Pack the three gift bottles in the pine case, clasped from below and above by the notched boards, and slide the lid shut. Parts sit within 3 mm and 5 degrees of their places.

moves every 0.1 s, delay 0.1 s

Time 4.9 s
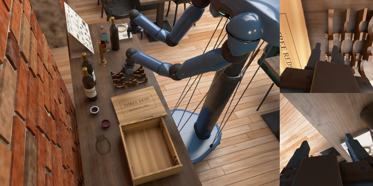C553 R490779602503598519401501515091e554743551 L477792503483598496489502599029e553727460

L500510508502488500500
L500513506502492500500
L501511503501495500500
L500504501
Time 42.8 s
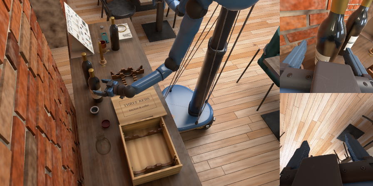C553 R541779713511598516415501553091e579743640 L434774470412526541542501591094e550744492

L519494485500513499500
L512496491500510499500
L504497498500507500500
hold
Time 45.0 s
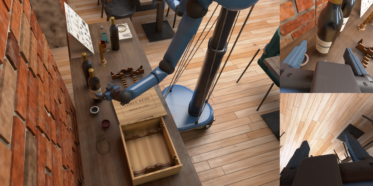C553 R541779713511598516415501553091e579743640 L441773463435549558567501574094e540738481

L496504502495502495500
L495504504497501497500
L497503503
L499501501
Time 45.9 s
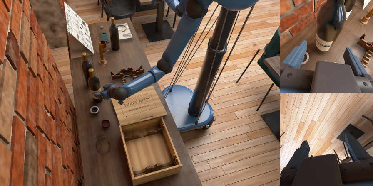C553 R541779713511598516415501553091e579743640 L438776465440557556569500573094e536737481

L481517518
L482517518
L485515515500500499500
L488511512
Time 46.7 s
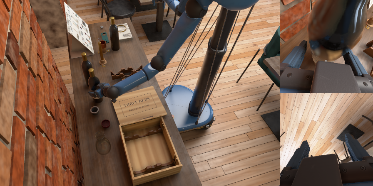C553 R541779713511598516415501553091e579743640 L427787476441558557569499572094e528733482

L500500500500500500460
L500500500500500500460
L500500500500500500460
hold
L501499500500500500460
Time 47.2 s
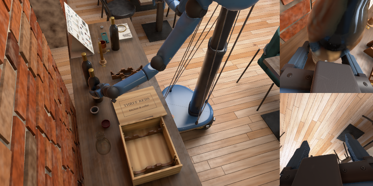C553 R541779713511598516415501553091e579743640 L426787476441558557569499572074e528732482

L501499500500500501490
L501498500500501500490
L501492500500501500490
L501485500
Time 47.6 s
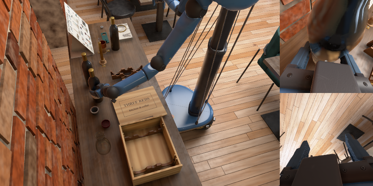C553 R541779713511598516415501553091e579743640 L426787477442558557569499572073e528732482

L499476500
L500472500
L502473500
L502479499
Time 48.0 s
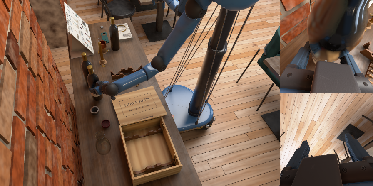C553 R541779712511598516415501553091e579743640 L426780477442559557570499572073e529734483

L501487499
hold
L501496500
hold
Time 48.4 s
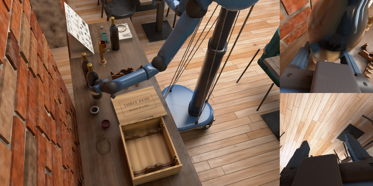C553 R541779712511598516415501553091e579743640 L426776476442558557570499572073e529734483

hold
L502495500501499502500
L504491498500500502500
L507483493498500501500
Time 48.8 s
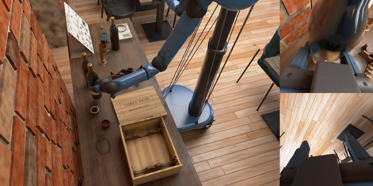C553 R541779713511598516415501553091e579743640 L426776476441558557569500572073e530734483

L512477483494500499500
L519477472489500498500
L524479464485500498500
L527481461484500497500
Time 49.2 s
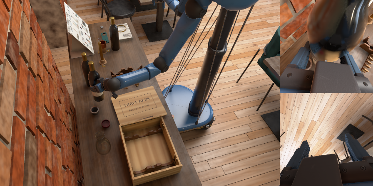C553 R541779713511598516415501553091e579743640 L432769467444567548569507572073e532735483

L527482460484500497500
L527482460484500497500
L528482461484500497500
L529482461484500496500
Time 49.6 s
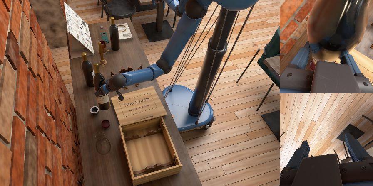C553 R541779712511598516415501553091e579743640 L444762450448581529570521568073e535736480

L529483460483500496500
L529484460483500496500
L530487459483500496500
L531490458483499496500
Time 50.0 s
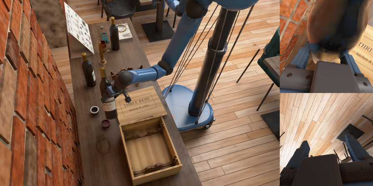C553 R541779712511598516415501553091e579743640 L456757432455589507573532561073e538736478

L531494456484499496500
L531497455483499495500
L530501454483499495500
L530504454483500495500
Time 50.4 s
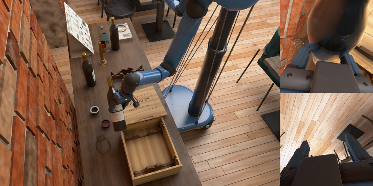C553 R541779712511598516415501553091e579743640 L469757413462591484575541553073e541737476

L530506454483500495500
L530507455484500495500
L530507456484499495500
L530506455483499495500
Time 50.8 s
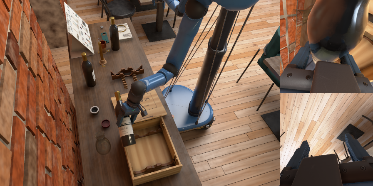C553 R541779712511598516415501553091e579743640 L482762393469587462578546542073e546738475

L530507456483500495500
L530507457483500495500
L528509462485500495500
L523512469488500496500
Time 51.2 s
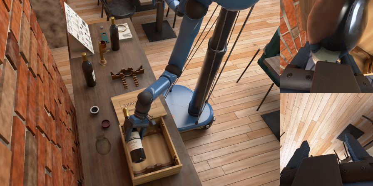C553 R541779712511598516415501553091e579743640 L494767373476578442582548531073e550739474

L515515480491500498500
L507514492495500499500
L503509500
hold
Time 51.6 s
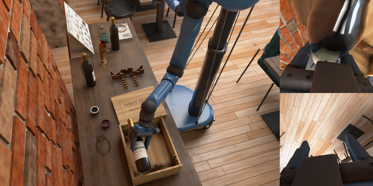C553 R541779712511598516415501553091e579743640 L499776366479573436584548527073e552739473

hold
hold
L501495501
L500501501
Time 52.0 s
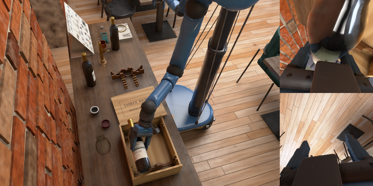C553 R541779712511598516415501553091e579743640 L499776366479573435584548527073e552739473

L500512502498500500500
L499522502
L499527502498500499500
L498525502
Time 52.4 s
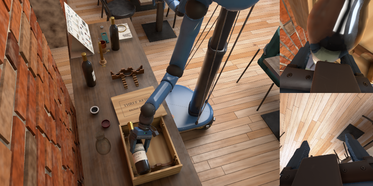C553 R541779712511598516415501553091e579743640 L499785366479573434584547526073e552739473

L498522502498501500500
L498518502
L499517502
L499513502
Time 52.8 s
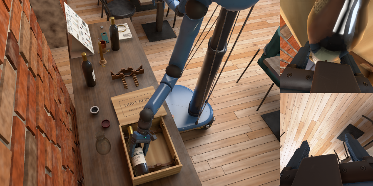C553 R541779712511598516415501553091e579743640 L498796365480572433585547525073e551738472

L500509502
L500505502
L501505502
L501502502
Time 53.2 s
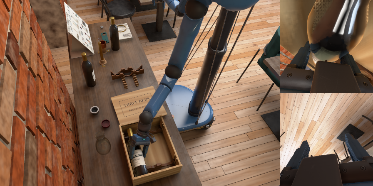C553 R541779712511598516415501553091e579743640 L497802365480572434585547525073e549737470

hold
L501498502
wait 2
L501496502500500501500
hold
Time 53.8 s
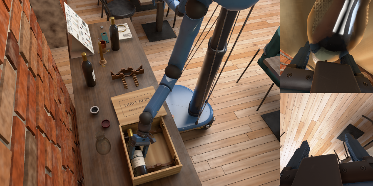C553 R541779712511598516415501553091e579743640 L497803365479572433585547525073e549737470

hold
hold
L501496502
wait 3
L501498501500500500510
L501498501500500500504
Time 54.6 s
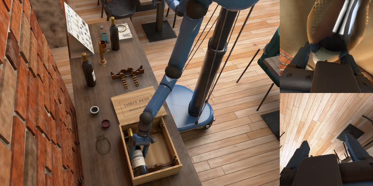C553 R541779712511598516415501553091e579743640 L497803366479572434584548525073e549737470

R499500499 L501497502
R492501490500499500500 L502495507499500499500
R484501479501498500500 L503491512
R477502468501498501500 L505485517501500500500
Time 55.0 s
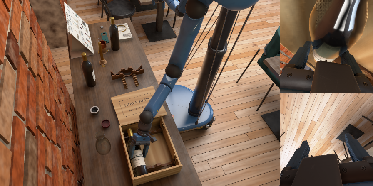C553 R540779711511598516415501553091e579743639 L498801367479571433585547524077e550738471

R472502462501497501500 L505478521
R470502459502497501500 L502473527503499501500
R471502458501497501500 L496470531507499502503
R471502458501496501500 L484471534511500504500
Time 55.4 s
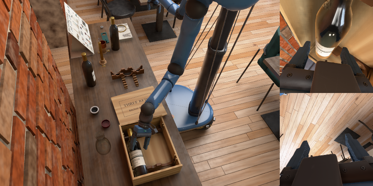C553 R528780695509598519413498549091e579745631 L499792376479573434584547526077e555743481

R470502458501496501500 L475475536514500505505
R470501457501497501500 L470478537516500505500
R471501456501497502500 L469480538517500505500
R473501456501496502500 L470483540518500506500
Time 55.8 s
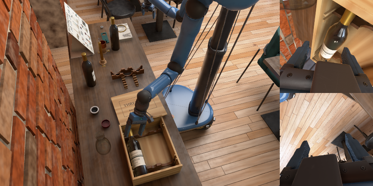C553 R515781676507597522411496545091e578746625 L489780391474582449581548535082e553743484

R473501456501496502500 L470486543518500506504
R473500456501496502500 L470490544518501506500
R473500456501497502500 L470495546518501506500
R474500456501497502500 L471499547518500505500
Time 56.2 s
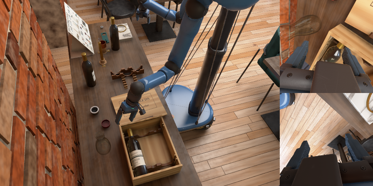C553 R503781656503597525408493539091e576746620 L476774409466589471577544547086e549742483

R474499456501496502500 L471501547517500505504
R474499455501496502500 L471502547517501505500
R475499454501496502500 L472502548517501505500
R476498454501496502500 L472501548517500505500
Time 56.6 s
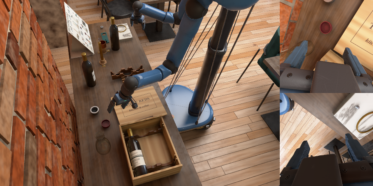C553 R492781636499596527407489534091e570744615 L463774430459591494574537556090e545741485

R476497455501496502500 L472501548517500505504
R476497455501496503500 L472500548518500505500
R476497454501496503500 L473500548518501505500
R475496454501497503500 L474500548517501505500
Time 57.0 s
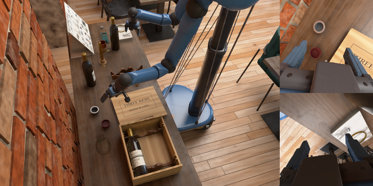C553 R482781616494595529405485528091e563741609 L451774451452586516571528565094e542741487

R473495455501497503500 L474499548517500505500
R472494457501496503500 L473499548517500504500
R470494459501496503500 L474498548517500504500
R469494463501496503500 L474498548516500504500
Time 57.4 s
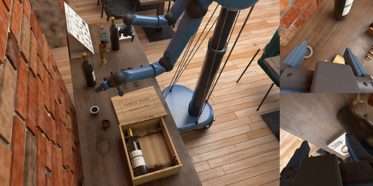C553 R470779596489594531405481523091e553735600 L439774471446576537570516570094e539740489

R471494468501496504500 L475498547516500504500
R477494476501497503500 L477499543514500504500
R485496483500498502500 L479502537511499503500
R493497491 L483505527507499501500
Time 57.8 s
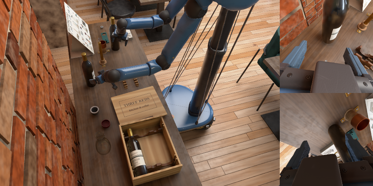C553 R458776581483593533404476517091e543726591 L428773491442562553570504572094e535739492

L488506517504500501500
R500499500 L494504508
hold
R500500500 L500499500
